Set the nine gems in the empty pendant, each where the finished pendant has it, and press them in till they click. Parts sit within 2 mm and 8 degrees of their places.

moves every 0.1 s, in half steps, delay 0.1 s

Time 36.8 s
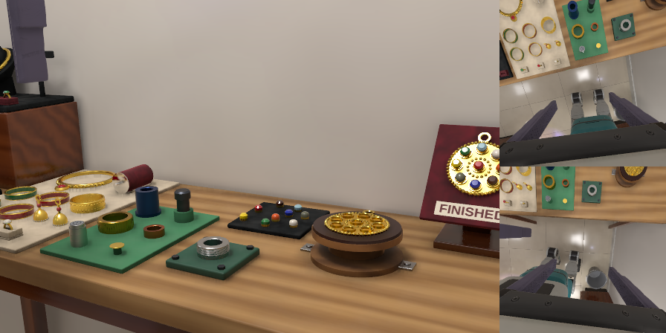C514 R440509381500600500582500442128e458477317 L402520427500600500582500443128e329471427

hold
B501500497
B505500490
B510500479
B515500469
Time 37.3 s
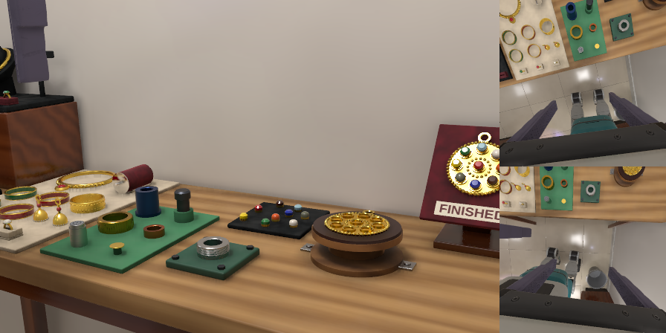C514 R442509380500600500580500440128e458477316 L405520427500600500580500440128e333471430

B519499459
R502500499 L502500499 B523499450
B527498442
B531498435
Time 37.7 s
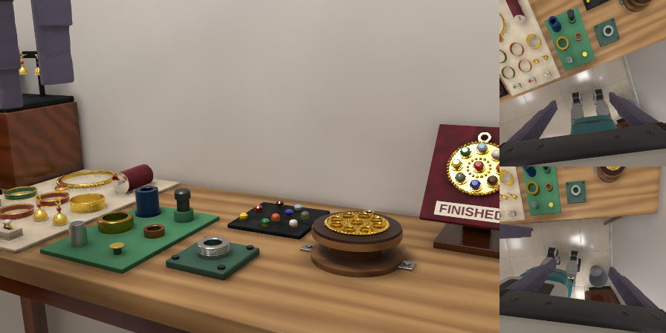C514 R452509374500600500570500429128e458477308 L423520426500600500571500429128e351471439

B533498430
B535498426
R499500498 L502500499 B536497422
B537497420
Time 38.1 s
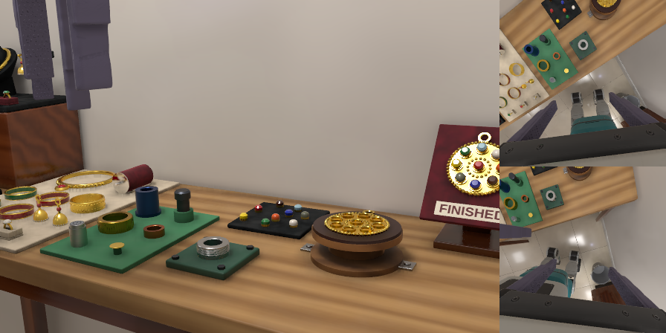C514 R466509363500600500553500415128e457477297 L449520420500600500553500415128e382471448

B537497420
B536498422
B535498425
B533498429
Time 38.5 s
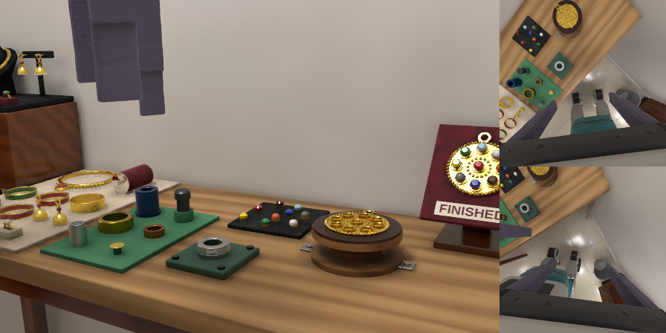C514 R477509348500600500531500405128e453477286 L474520407500600500531500405128e416471451

B531498434
B528498440
L498500501 B524499448
R500500500 B520499457
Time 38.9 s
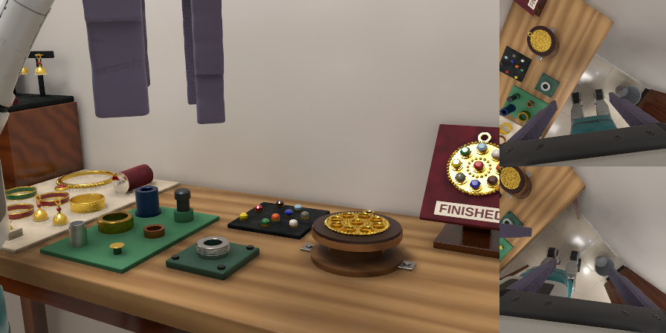C514 R483509334500600500513500401128e448477278 L491520393500600500513500401128e442471447

B516499466
B512500476
B506500486
R500500503 L498500504
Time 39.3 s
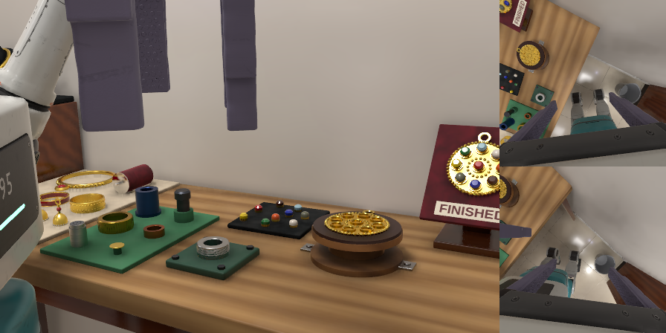C514 R485509328500600500505500400128e445477275 L497520386500600500506500400128e452471444

hold
hold
hold
R500500500
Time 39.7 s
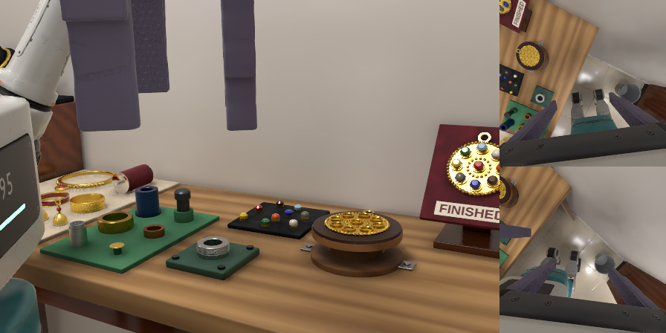C514 R484509328500600500505500400128e445477275 L497520387500600500506500400128e452471444

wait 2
L504506517500500500495
L509512539500500500491
L512520565
L516526583500498500486e492510566
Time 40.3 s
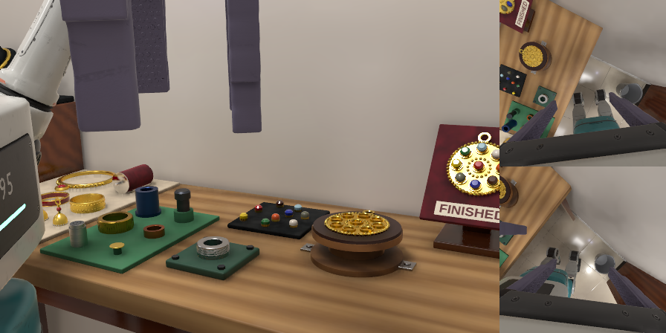C514 R484509328500600500505500400128e445477275 L498523395500600500506500400126e452472451

L519528593e487514570
L519528596500500500495e489518569
L519528596500500500500e490522567
L520528597502498499496e491524564
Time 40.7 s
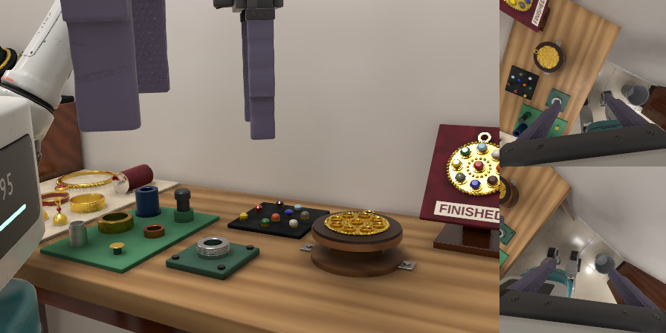C514 R484509328500600500505500400128e445477275 L502529415500600499506499400109e449476467

L520530597e490528560
L519530596501500502495e489530556
L519532593501500502500e489530553
L519534590e495538553
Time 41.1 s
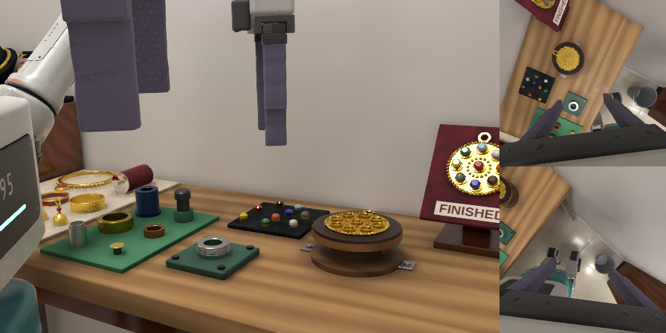C514 R484509328500600500505500400128e445477275 L507536436500600499507499400100e447482480

L515532578502498499500e499544550
L511526561
L508514535
L504506515
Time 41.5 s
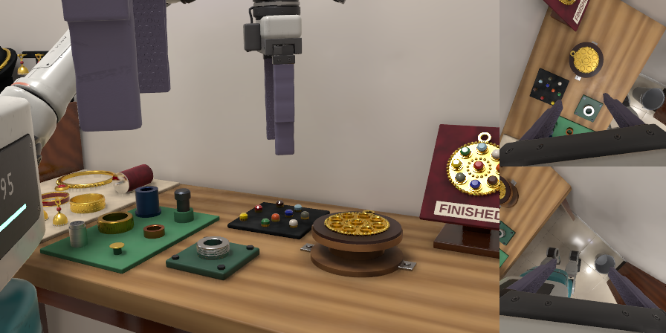C514 R484509328500600500505500400128e445477275 L509541449500600500508500400100e447490488

hold
hold
hold
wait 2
L497504518500498500460
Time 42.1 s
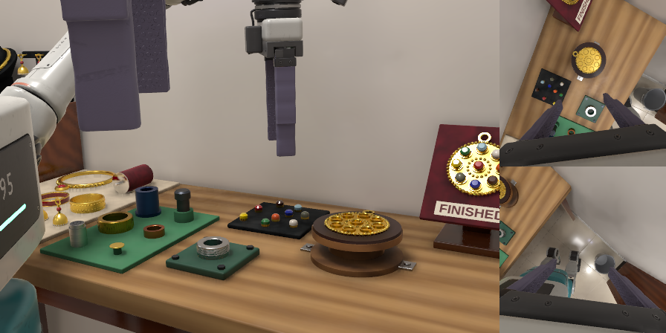C514 R484509328500600500505500400128e445477275 L509542450500600500508500400100e447490488

L492510540500494500460
L486518568500490500460
L482526585500488500500
L479536592500486500500
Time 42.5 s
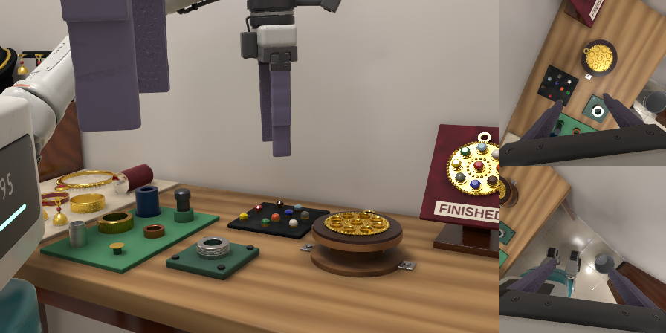C514 R484509328500600500505500400128e445477275 L507545463500600500514500401100e441496496

L482542592500486500500
L484550588501486502500
L483558584501486502460
L484570572501486502460
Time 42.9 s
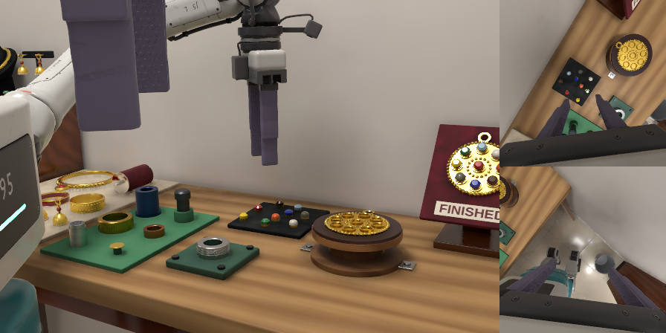C514 R484509328500600500505500400128e445477275 L503556482500600499525499403060e434507505

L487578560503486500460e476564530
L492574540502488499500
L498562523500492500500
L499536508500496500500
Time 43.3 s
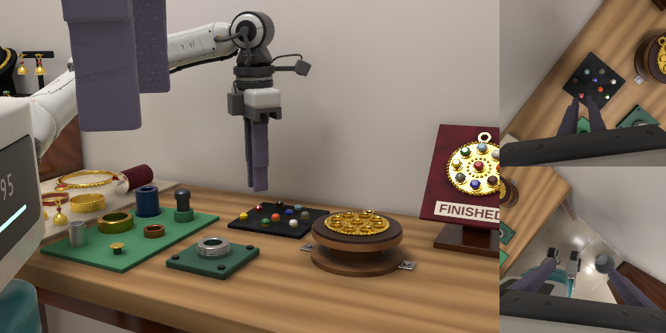C514 R484509328500600500505500400128e445477275 L501572491500600499533499406020e429518510

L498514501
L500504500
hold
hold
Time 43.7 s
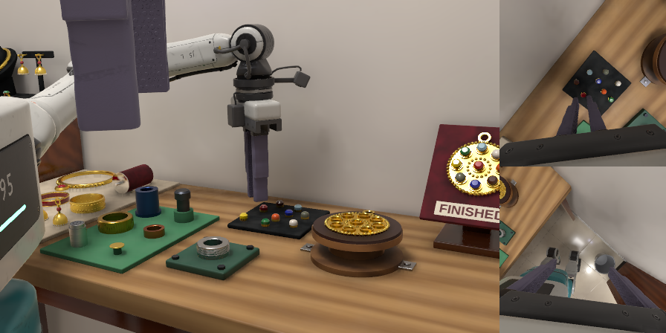C514 R484509328500600500505500400128e445477275 L501574492500600500534499406020e429519511

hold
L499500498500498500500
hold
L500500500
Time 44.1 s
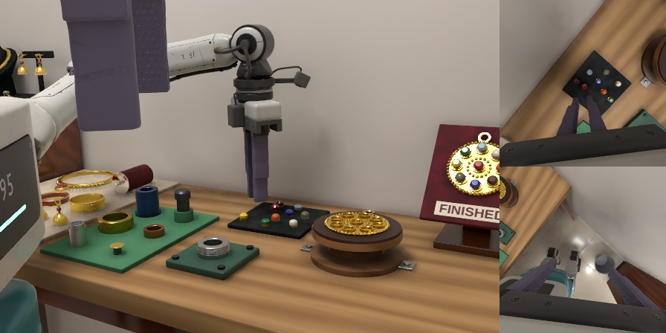C514 R484509328500600500505500400128e445477275 L501574492500600500534500406020e429519511

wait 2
L504500499500496500500
L508498501500488500500
L514498501500480500500
L520498502500474500500
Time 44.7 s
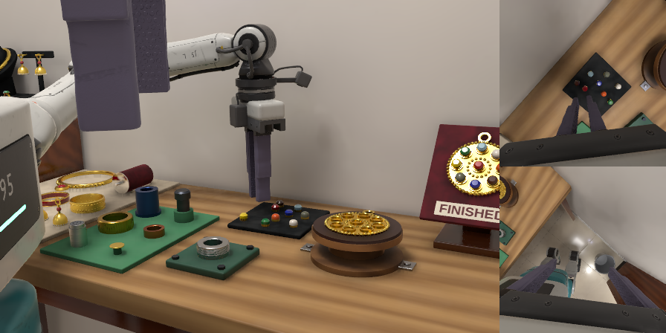C514 R484509328500600500505500400128e445477275 L502574492500600500542500409020e430518510

L523500499500470500500
L523500499500470500500e521496494
L518500500500474500500
L514500501500480500500
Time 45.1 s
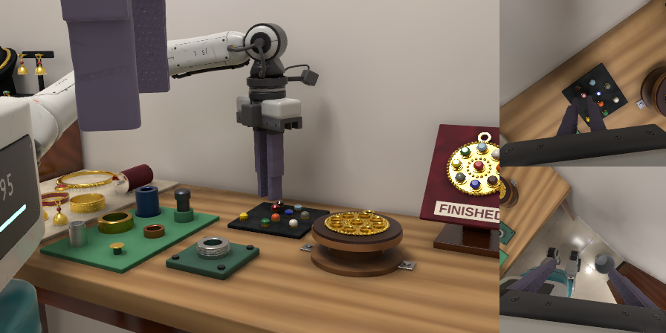C514 R484509328500600500505500400128e445477275 L507574492500600500561500420020e435517509

L508498501502488499500
hold
L502500499
L500500500500500500500
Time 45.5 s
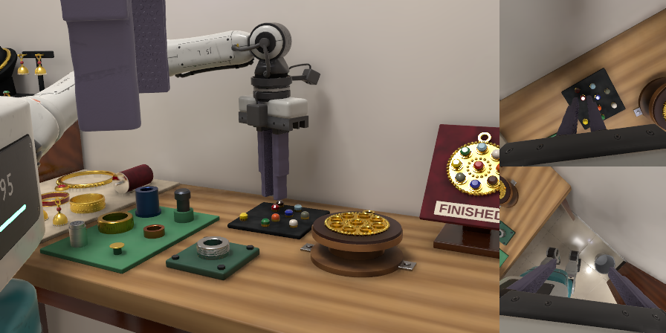C514 R484509328500600500505500400128e445477275 L508573492500600500565500424020e435516508

L500500500
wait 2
L500512500
L500522500
L500524500
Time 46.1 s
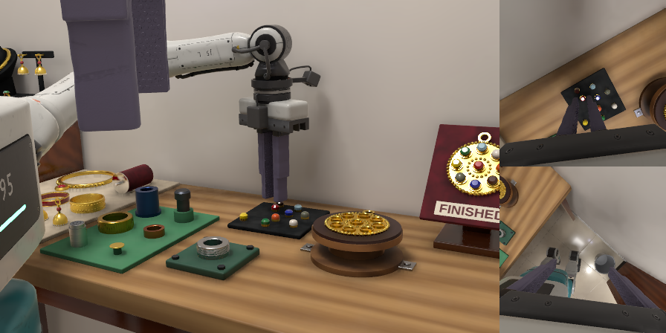C514 R484509328500600500505500400128e445477275 L508576492500600500565500424020e435517508

L502520499
hold
L500504500
L500500500500500500480
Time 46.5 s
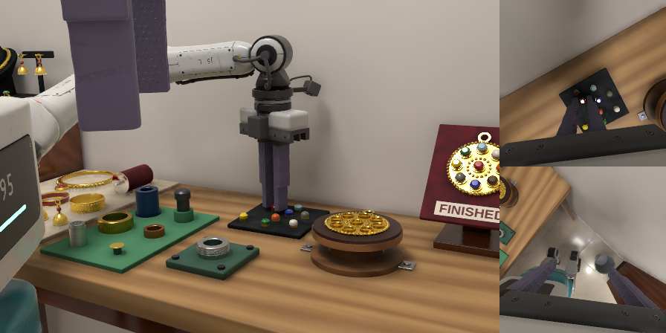C514 R484509328500600500505500400128e445477275 L508578492500600500565500424020e435518509

hold
hold
hold
hold
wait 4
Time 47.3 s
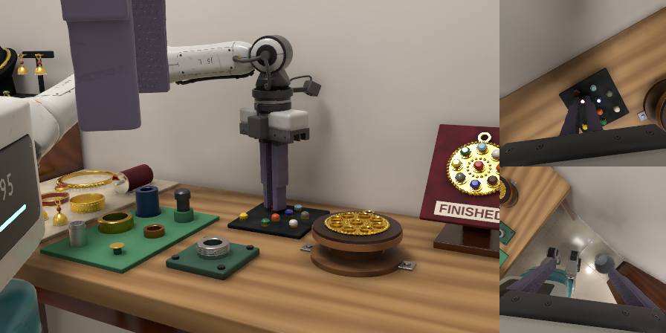C514 R484509328500600500505500400128e445477275 L508578492500600500565500424012e436518509

hold
L503484495
L509466485
L519454464500498500500
L531452443500496500500
L538456430500496500500
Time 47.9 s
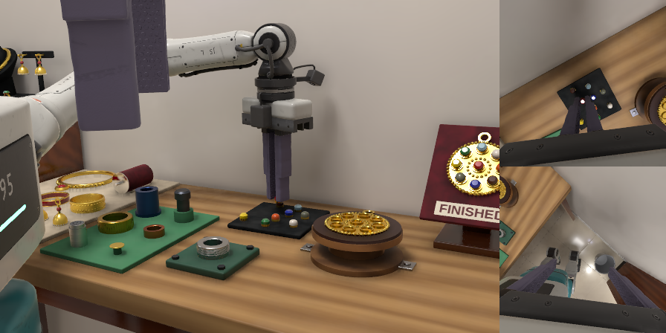C514 R484509328500600500505500400128e445477275 L511571486500600500566500425012e441513505

L542462425498496501500e551456458
L543468420500496500500e553458451
L547474418499496498500e553466449
L545482416499496498500
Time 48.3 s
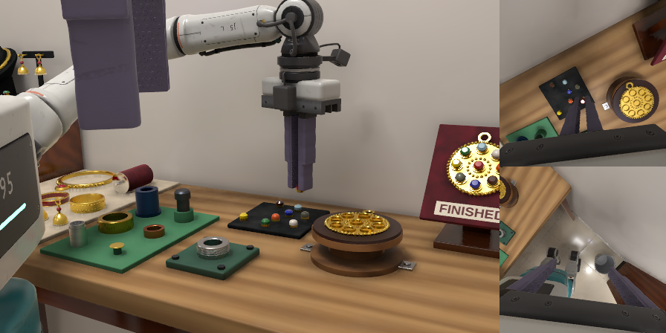C514 R484509328500600500505500400128e445477275 L521563470499600501568501427012e453504494

L545486416
L547494415499496498500
L545502419
L536514434500498500500
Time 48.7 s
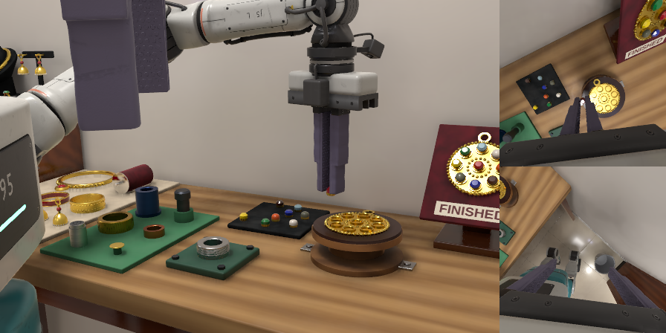C514 R484509328500600500505500400128e445477275 L531561451500600500570500429012e465501482

L526522453500498500500
L515518475499498498500
L505510493
hold
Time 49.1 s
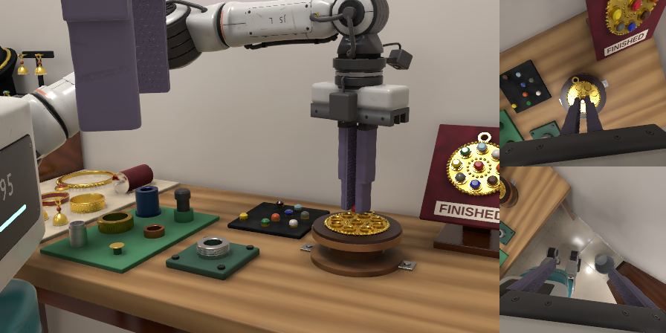C514 R484509328500600500505500400128e445477275 L536564443500600500571500430012e469502477

hold
L500500500
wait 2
L502506499
L502510499
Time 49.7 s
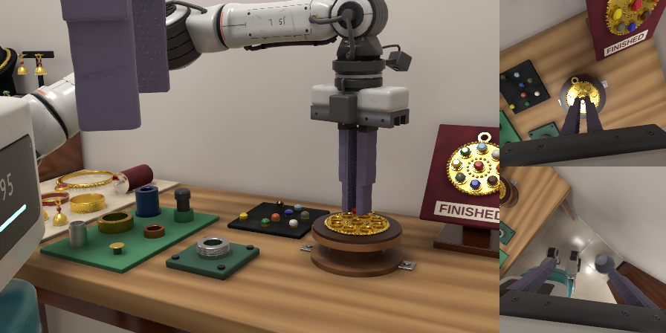C514 R484509328500600500505500400128e445477275 L536564443500600500571500430012e469502477

L500512500e499496498
L500510500e499496498
L499508498
L500506500
